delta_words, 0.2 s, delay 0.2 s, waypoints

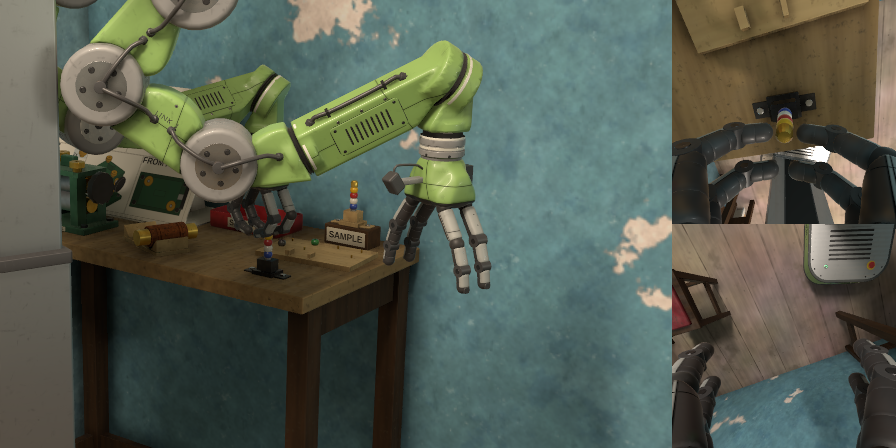R 146 414 1432, 0 100 0, -60 0 80, 126, tips 18 -74 147, 18 74 147, -18 74 147, -18 -74 147. L -115 502 1898, -1 100 0, 72 1 -70, 19, tips 18 18 130, 18 -17 131, -18 -12 130, -18 12 130. Base. Camera 1395, 1 24 97, 100 -3 0

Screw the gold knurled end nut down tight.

R down 1 near 1 tipaway 0 L right 16 up 2 near 4 ccw 54 open 1t500500500i500499500m500496500r500504500 B500500500
